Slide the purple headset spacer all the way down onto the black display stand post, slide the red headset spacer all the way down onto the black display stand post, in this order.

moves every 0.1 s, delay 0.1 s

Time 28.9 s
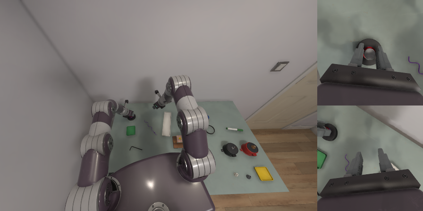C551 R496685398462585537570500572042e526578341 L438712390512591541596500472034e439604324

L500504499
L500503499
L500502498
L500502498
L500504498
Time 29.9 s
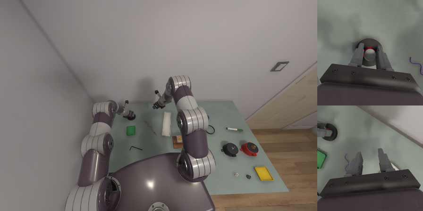C551 R496685398462585537570500572042e526578341 L438713390512591540596500472034e439605324

hold
hold
L500500498500500500510
L500500498500500500508
hold
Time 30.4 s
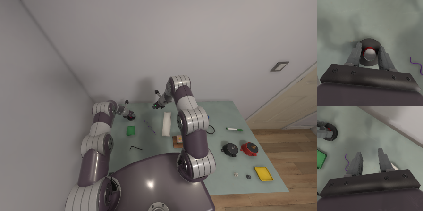C551 R496685398462585537570500572042e526578341 L438713390512591540596500472044e439605324

hold
L500495498
L500486498
L500475498
L499463495
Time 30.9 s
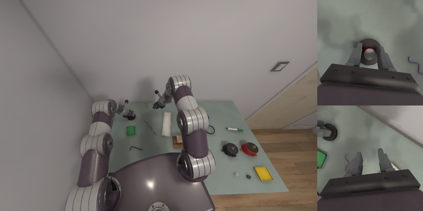C551 R496685398462585537570500572042e526578340 L438710390512591541596500472042e439603324

L498454491
L496451485
L495453480
L494455478
L495459479
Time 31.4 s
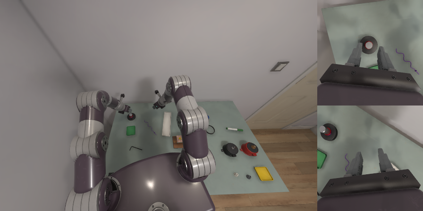C551 R496685398462585537570500572042e526578341 L437686385511590541596501472042e438582318

L496469483
L497480488
L498491494
hold
hold
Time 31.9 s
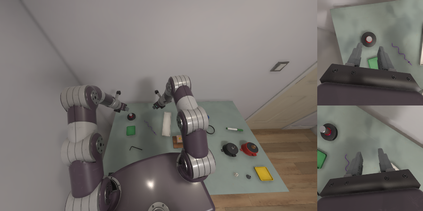C551 R496685399462585537570500572042e526578341 L435675379512591541596500472042e438569311

hold
hold
hold
hold
hold
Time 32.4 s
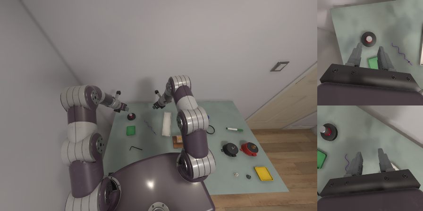C551 R496685398462585537570500572042e526578341 L435675379512591541596500472042e438569311

hold
hold
hold
hold
hold
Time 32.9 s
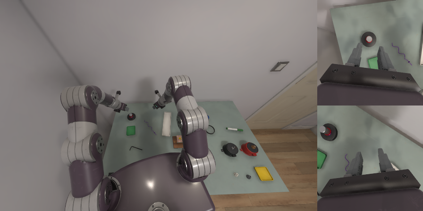C551 R496685398462585537570500572042e526578341 L435675379512591541596500472042e438569311

done
